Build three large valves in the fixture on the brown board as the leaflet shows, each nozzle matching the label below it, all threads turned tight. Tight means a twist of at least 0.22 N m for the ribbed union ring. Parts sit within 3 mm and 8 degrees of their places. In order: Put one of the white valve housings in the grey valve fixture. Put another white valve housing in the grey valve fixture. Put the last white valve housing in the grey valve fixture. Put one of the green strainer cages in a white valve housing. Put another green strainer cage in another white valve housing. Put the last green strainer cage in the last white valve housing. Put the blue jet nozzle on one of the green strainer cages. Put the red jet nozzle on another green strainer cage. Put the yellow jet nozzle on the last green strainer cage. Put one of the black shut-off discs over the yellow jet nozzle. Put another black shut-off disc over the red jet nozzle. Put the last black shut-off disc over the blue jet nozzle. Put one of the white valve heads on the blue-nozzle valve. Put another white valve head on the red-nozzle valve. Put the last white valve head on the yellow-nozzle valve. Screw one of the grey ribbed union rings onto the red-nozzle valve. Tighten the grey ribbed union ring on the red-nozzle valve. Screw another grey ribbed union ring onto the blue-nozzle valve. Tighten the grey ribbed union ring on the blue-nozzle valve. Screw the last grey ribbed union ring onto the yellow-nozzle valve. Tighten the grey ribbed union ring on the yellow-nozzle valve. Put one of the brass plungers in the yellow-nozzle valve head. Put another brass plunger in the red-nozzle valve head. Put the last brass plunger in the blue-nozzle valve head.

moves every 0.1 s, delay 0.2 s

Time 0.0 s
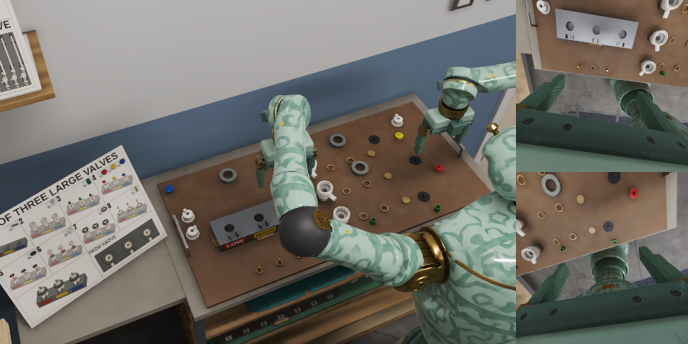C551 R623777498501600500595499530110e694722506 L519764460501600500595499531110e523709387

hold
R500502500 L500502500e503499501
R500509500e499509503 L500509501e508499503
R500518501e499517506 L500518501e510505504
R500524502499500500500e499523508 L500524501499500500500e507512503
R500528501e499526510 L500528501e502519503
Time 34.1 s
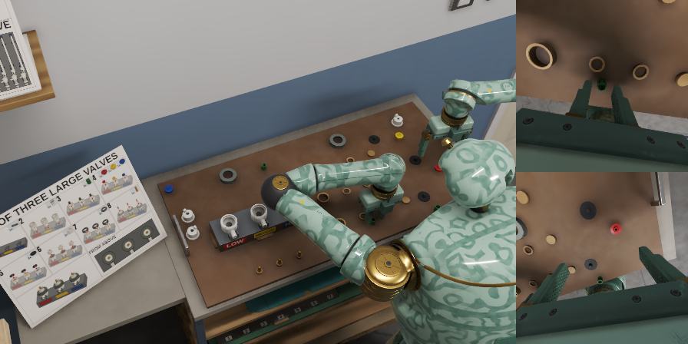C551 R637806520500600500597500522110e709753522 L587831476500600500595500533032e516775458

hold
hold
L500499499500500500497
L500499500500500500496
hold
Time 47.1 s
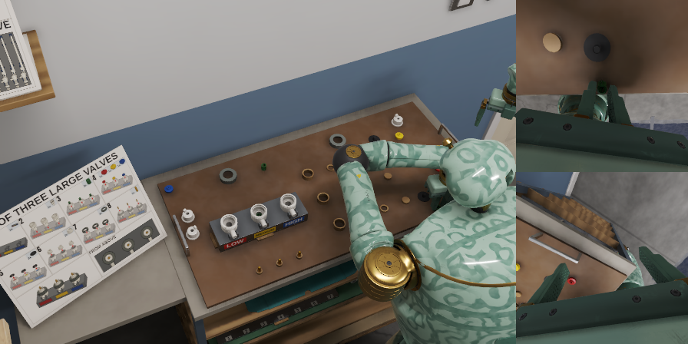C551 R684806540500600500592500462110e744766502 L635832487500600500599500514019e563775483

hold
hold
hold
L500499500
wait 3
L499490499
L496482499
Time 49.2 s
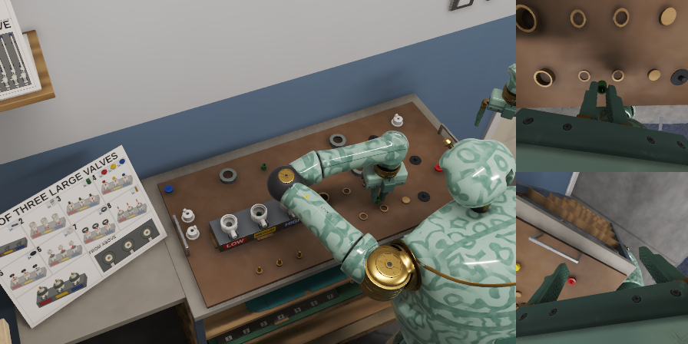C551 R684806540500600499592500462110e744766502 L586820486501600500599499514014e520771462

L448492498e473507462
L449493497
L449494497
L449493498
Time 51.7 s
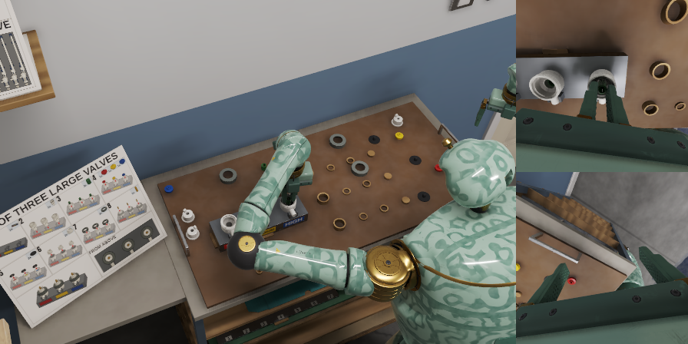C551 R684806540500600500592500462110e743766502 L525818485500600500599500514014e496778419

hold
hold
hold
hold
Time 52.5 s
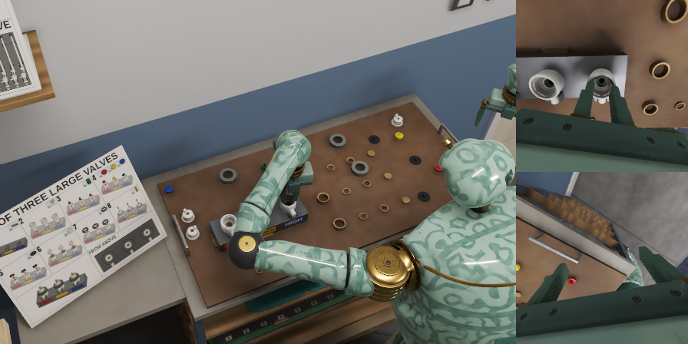C551 R684806540500600500592500462110e743766502 L526817485500600500599500514024e496778419

L486495536500501500507e507503529
L482505545e510509536
L481512547e513512538
L481517547
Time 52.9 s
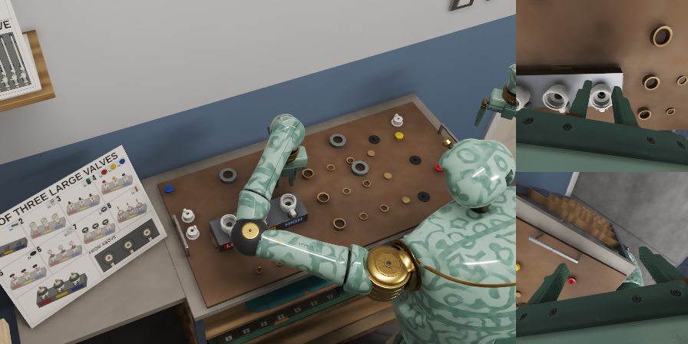C551 R684806540500600500592500462110e744766502 L521813496500600500599500514031e498776427

L482519546
L484519542
L486518535501501501500
L489514525
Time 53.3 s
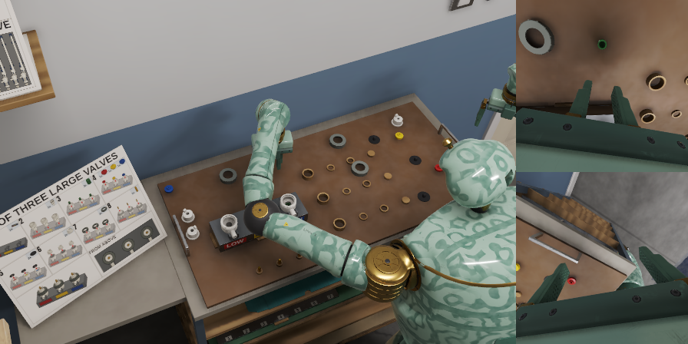C551 R684806540500600500592500462110e744766502 L513820517501600499599500514031e505781444

L494510516
L497504508
hold
L500500500501500500500
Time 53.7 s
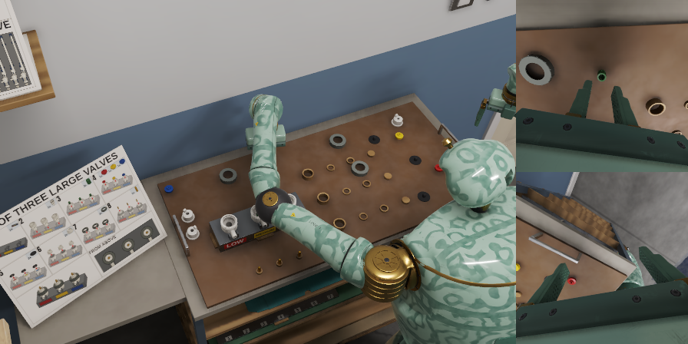C551 R684806540500600500592500462110e743766502 L510826526500600499599500513031e513784455

hold
hold
L499501501
L498504503
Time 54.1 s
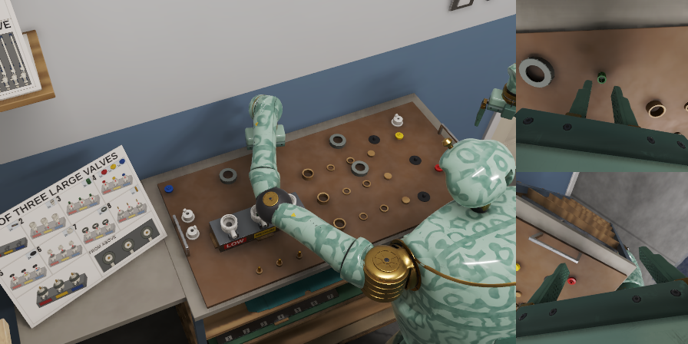C551 R684806540500600500592500462110e744766502 L509826527500600500599500513031e513785455

L499506502
L500508500
L500509499
L500510500
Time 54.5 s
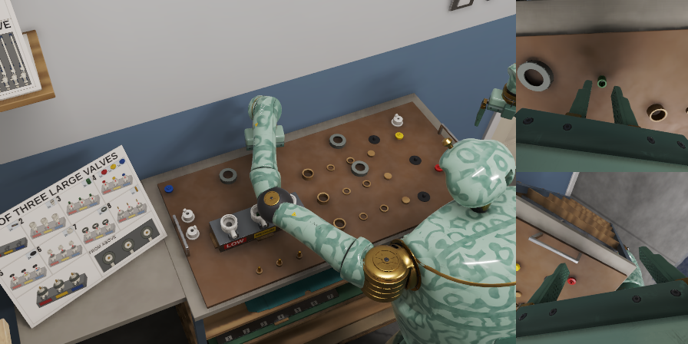C551 R684806540500600499592500462110e744766502 L509828528500600500599500513031e514785456

L500508500
L500506499
L500502499
hold
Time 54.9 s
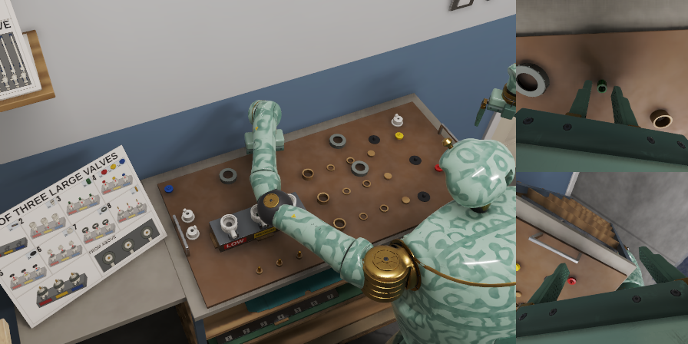C551 R684806540500600499592500462110e744766502 L509832528500600500599500513031e514788456

hold
L500499500500500500497
L500499500500500500496
hold
L500499499500500500497
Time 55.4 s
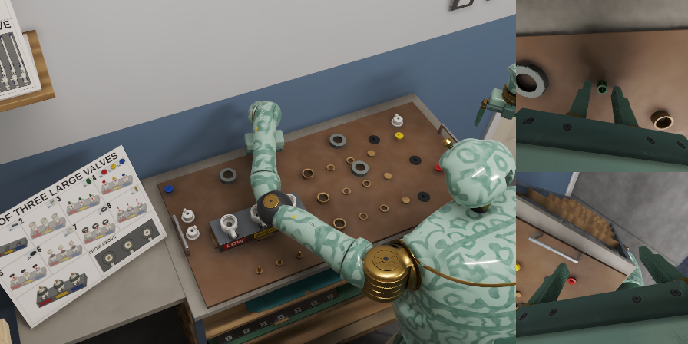C551 R684806540500600500592500462110e744766502 L509833528500600500599500513030e514788456

hold
L500500499501500500497
hold
L500499499500500500497
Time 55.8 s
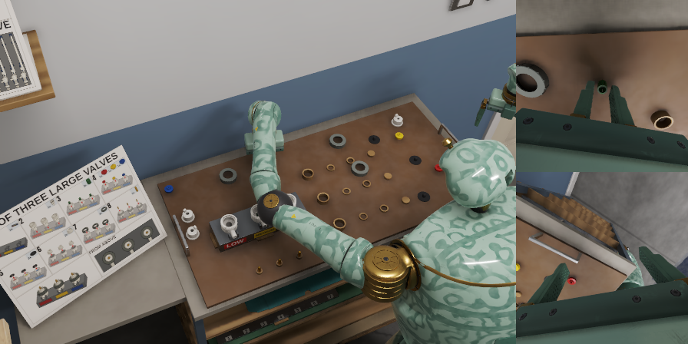C551 R684806540500600500592500462110e744766502 L509832528500600500599500513024e514788456

hold
L501499500500500500497
hold
L500500499500500500497
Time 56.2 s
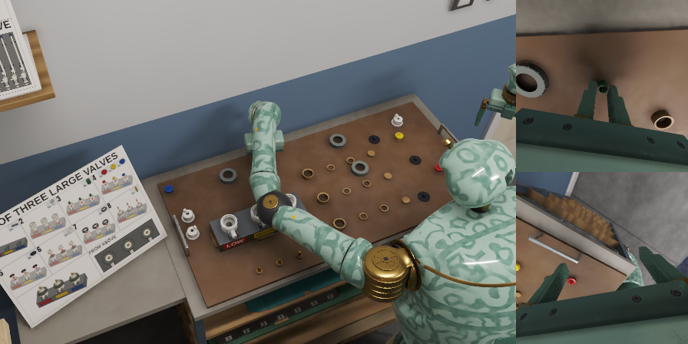C551 R684806540500600500592500462110e744766502 L509832528500600500599500513018e514788455

hold
hold
L500500500500500500496
L500500500500500500509
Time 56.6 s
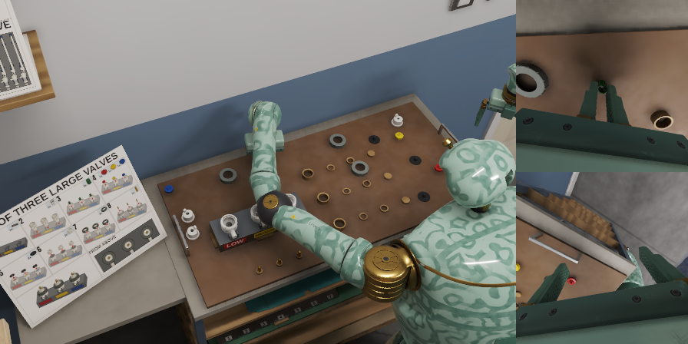C551 R684806540500600500592500462110e744766502 L509832528500600501599500513014e514788455

hold
hold
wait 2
L500490499
L498481495
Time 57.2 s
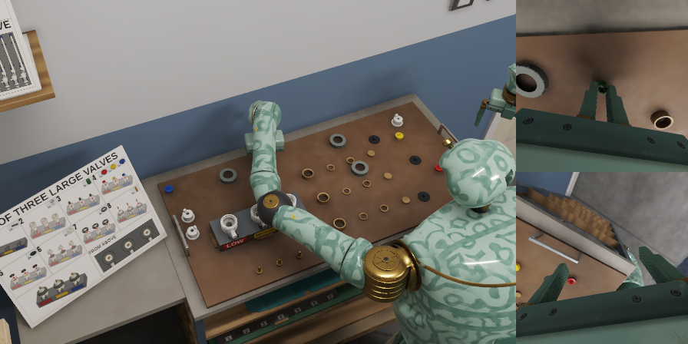C551 R684806540500600500592500462110e743766502 L509832528500600500599500513014e514788456

L493480481
L487483465
L482484457
L482484454
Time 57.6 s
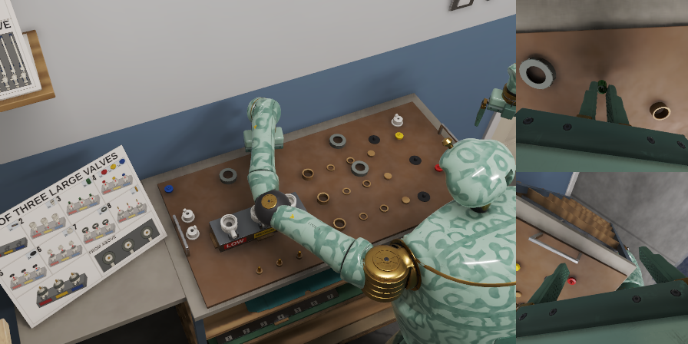C551 R684806540500600499592500462110e743766502 L508828526500600501599500513014e511786452

L482484453
L482484453
L481485452499500500500
L481486452
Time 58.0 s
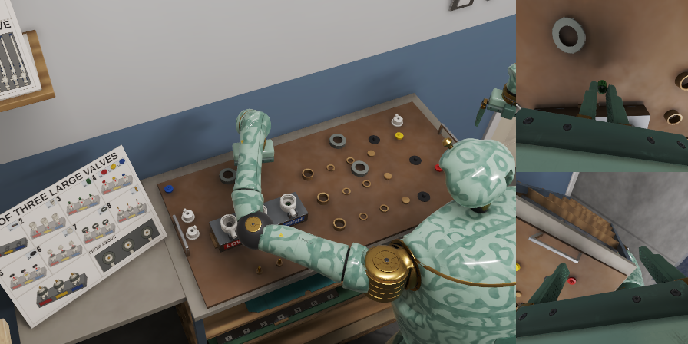C551 R684806540500600499592500462110e744766502 L500820505500600501599500513014e500783434

L481487452
L482489453
L483492457
L485495462
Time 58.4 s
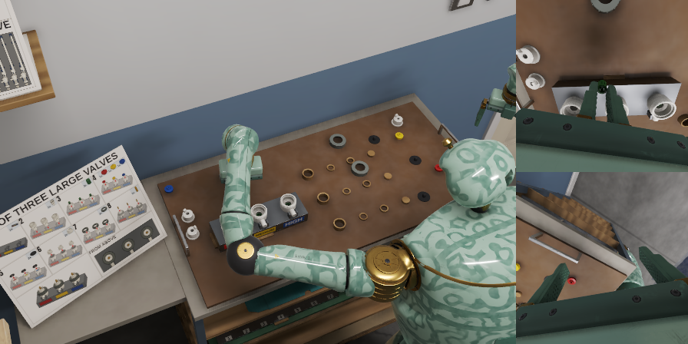C551 R684806540500600499592500462110e744766502 L491814485500600501599500513014e496780415

L489500472
L493503482
L497503492
L499501497
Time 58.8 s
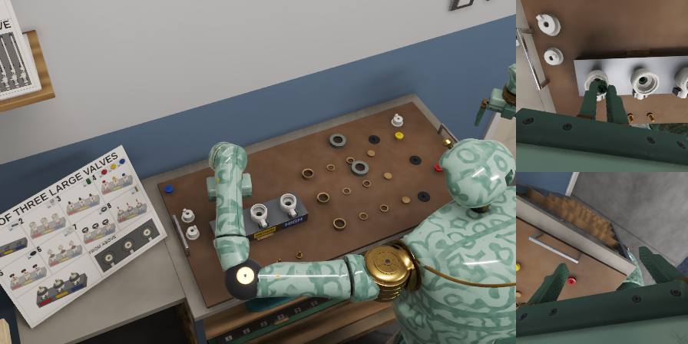C551 R684806540500600500592500462110e744766502 L485812469500600501599500513014e495779400

hold
hold
L500505500
L500510499
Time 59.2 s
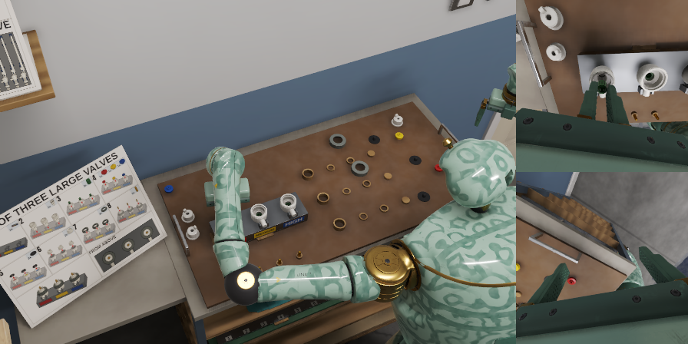C551 R684806540500600500592500462110e744766502 L484813467500600500599500513014e495779398

L500509499
L500507500
L501505500
L501503500
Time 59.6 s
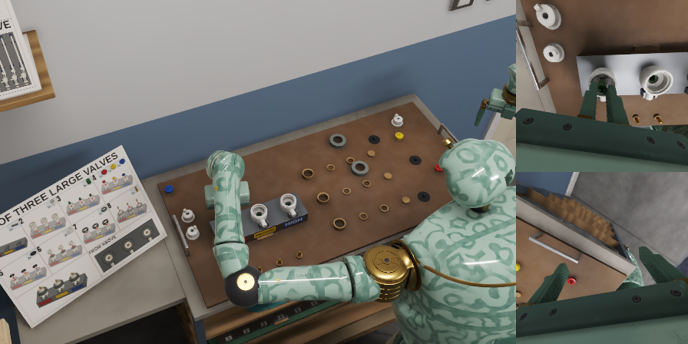C551 R684806540500600500592500462110e743766502 L484816467500600500599500513014e496780398

L500501499
hold
hold
hold
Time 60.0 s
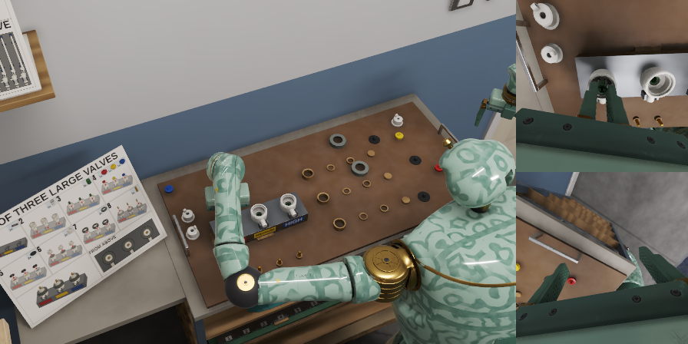C551 R684806540500600500592500462110e744766502 L484818467500600500599500513014e496781397

L500499500500500500510
hold
hold
hold
hold
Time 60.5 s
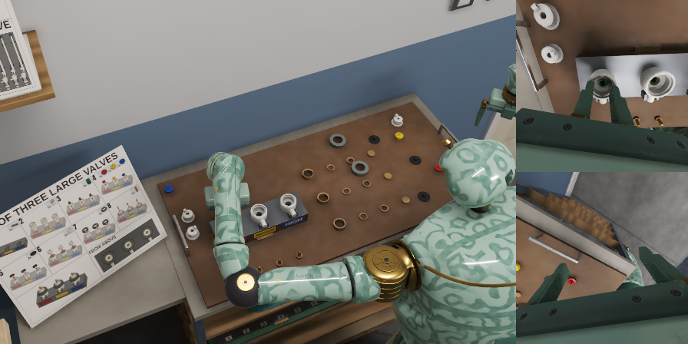C551 R684806540500600500592500462110e744766502 L484818467500600500599500513024e496781397

hold
L500495499
L500491499
L501493500
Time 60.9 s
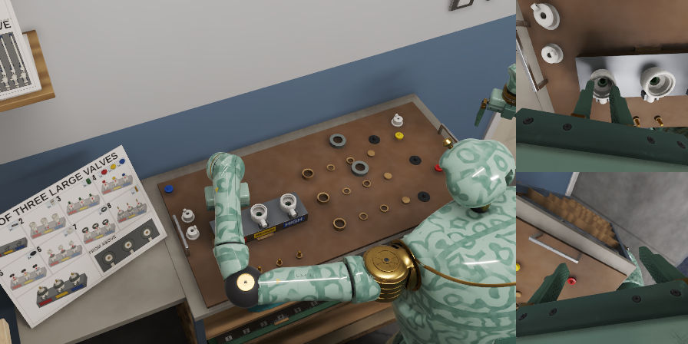C551 R684806540500600500592500462110e744766502 L484818467500600500599500513024e496781397

L501497500
hold
hold
B500502500
B501508500
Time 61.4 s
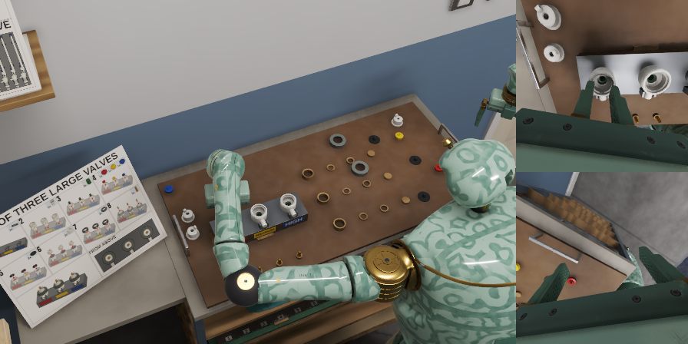C551 R684806540500600500592500462110e743766502 L484815467500600500599500513024e496780398

B502517500
B502527500
B503536500
B504544500
